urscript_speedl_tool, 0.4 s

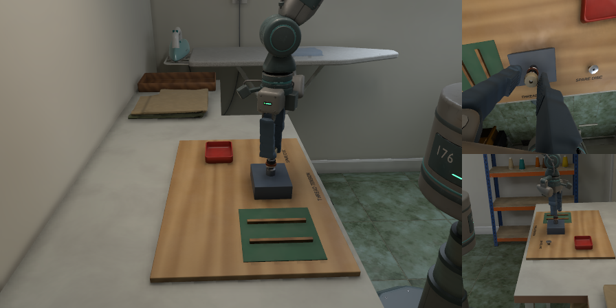R 95 363 756, 0 100 0, 39 0 92, 32. Camera 472, 0 45 89, 100 1 0

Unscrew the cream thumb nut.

speedl(in_tool([-0.026, -0.010, 0.000, 0.01, 0.01, 2.03]), a=5)
rq_move(164)
